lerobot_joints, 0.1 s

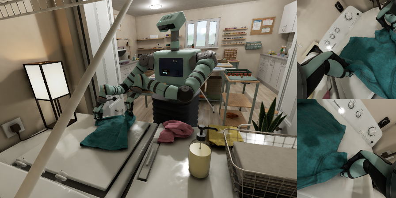R joints 23 37 -12 99 56 -89 47, 519 -297 25, -1 0 -100, 100 4 -1, 0, tips 10 30 105, 18 38 104, 5 42 105. L joints 64 7 -63 96 65 -130 132, 438 -88 98, 8 0 -100, -99 -8 -8, 0, tips 13 -33 105, 19 -42 106, 5 -39 106. Torso joints 342. Base. Camera 1013 470 470, -76 -55 -35, -57 82 -6
{"right_j1.pos": 23.3, "right_j2.pos": 36.8, "right_j3.pos": -12.3, "right_j4.pos": 99.2, "right_j5.pos": 56.1, "right_j6.pos": -89.1, "right_j7.pos": 46.6, "right_grip.pos": 0, "right_thumb_x.pos": 9.7, "right_thumb_y.pos": 30.1, "right_thumb_z.pos": 105.5, "right_index_x.pos": 17.9, "right_index_y.pos": 38.3, "right_index_z.pos": 104.2, "right_middle_x.pos": 5.4, "right_middle_y.pos": 42.1, "right_middle_z.pos": 105.2, "left_j1.pos": 63.9, "left_j2.pos": 7.5, "left_j3.pos": -62.7, "left_j4.pos": 95.6, "left_j5.pos": 65.0, "left_j6.pos": -130.4, "left_j7.pos": 131.8, "left_grip.pos": 0, "left_thumb_x.pos": 13.3, "left_thumb_y.pos": -33.2, "left_thumb_z.pos": 105.4, "left_index_x.pos": 19.2, "left_index_y.pos": -42.1, "left_index_z.pos": 105.5, "left_middle_x.pos": 4.9, "left_middle_y.pos": -38.9, "left_middle_z.pos": 105.9, "t1.pos": 341.8, "forward.pos": 0.0, "left.pos": 0.0, "turn_left.pos": 0.0}

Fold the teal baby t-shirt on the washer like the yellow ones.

{"right_j1.pos": 23.2, "right_j2.pos": 36.7, "right_j3.pos": -12.3, "right_j4.pos": 98.9, "right_j5.pos": 56.0, "right_j6.pos": -88.8, "right_j7.pos": 46.4, "right_grip.pos": 0, "right_thumb_x.pos": 15.2, "right_thumb_y.pos": 58.2, "right_thumb_z.pos": 93.5, "right_index_x.pos": 15.5, "right_index_y.pos": 25.2, "right_index_z.pos": 97.5, "right_middle_x.pos": 4.5, "right_middle_y.pos": 34.3, "right_middle_z.pos": 101.5, "left_j1.pos": 62.0, "left_j2.pos": 10.5, "left_j3.pos": -61.3, "left_j4.pos": 101.9, "left_j5.pos": 68.1, "left_j6.pos": -135.5, "left_j7.pos": 133.5, "left_grip.pos": 0, "left_thumb_x.pos": 15.2, "left_thumb_y.pos": -59.6, "left_thumb_z.pos": 93.1, "left_index_x.pos": 15.3, "left_index_y.pos": -24.8, "left_index_z.pos": 96.7, "left_middle_x.pos": 4.0, "left_middle_y.pos": -30.1, "left_middle_z.pos": 100.8, "t1.pos": 341.8, "forward.pos": 0.0, "left.pos": -0.1, "turn_left.pos": 0.0}
